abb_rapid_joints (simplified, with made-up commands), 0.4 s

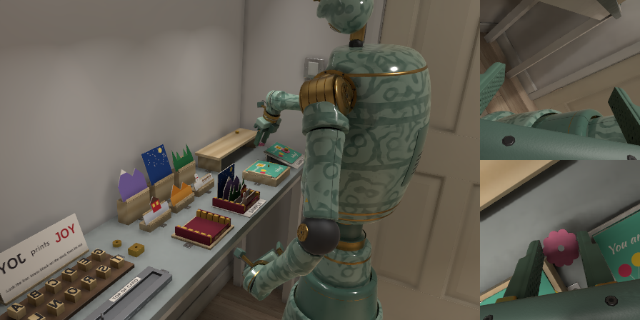R joints 25 51 -30 105 68 -97 -102, 479 -371 902, 35 -11 -93, -29 -96 0, 36. L joints -14 33 -32 74 -56 59 -117, 212 145 720, 33 -91 -25, -65 -41 64, 110. Torso joints 390. Base. Camera -226 1226 1508, 42 -83 -37, -89 -46 4
T_ROB_R: MoveAbsJ [25.5,51.4,-30.4,105.2,67.9,-96.9,-102.2], v10, fine, tool0;
T_ROB_R: g_MoveTo 36.4;
T_ROB_L: MoveAbsJ [-14.3,32.6,-32.4,73.6,-55.8,58.7,-116.6], v10, fine, tool0;
T_ROB_L: g_MoveTo 110.0;
Set_torso [390.1];
Set_base [0.0,0.0,0.0];

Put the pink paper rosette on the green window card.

T_ROB_R: MoveAbsJ [17.4,48.9,-34.0,119.7,61.7,-104.1,-87.0], v300, fine, tool0;
T_ROB_R: g_MoveTo 33.4;
T_ROB_L: MoveAbsJ [-14.3,32.6,-32.4,73.6,-55.8,58.6,-116.6], v10, fine, tool0;
Set_base [-0.1,-0.2,0.0];
